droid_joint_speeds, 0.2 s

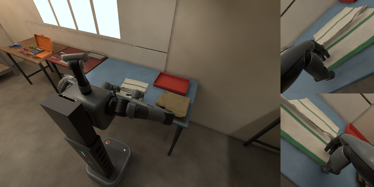R joints 30 73 -66 135 12 -63 81, 469 -156 32, 6 1 -100, 99 11 6, 45, tips 16 16 124, 26 78 125, 6 78 125, -15 78 121. L joints 39 60 -77 134 8 -79 92, 455 91 32, 6 0 -100, -100 0 -6, 44, tips 17 -16 124, 26 -77 124, 6 -77 124, -15 -78 121. Torso joints 621. Base. Camera -324 -508 965, 66 28 -70, 40 -92 1

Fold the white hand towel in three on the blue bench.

[-0.07, -0.03, -0.05, -0.02, -0.16, -0.02, 0.12, 0.53, 0.000, 0.000, 0.000, 0.000, 0.000, 0.000, 0.000, 0.000, 0.000, 0.000, 0.000, 0.000, -0.05, -0.02, -0.04, -0.04, -0.09, 0.04, 0.02, 0.53, 0.000, 0.000, 0.000, 0.000, 0.000, 0.000, 0.000, 0.000, 0.000, 0.000, 0.000, 0.000, 0.000, 0.000, 0.000, 0.00]
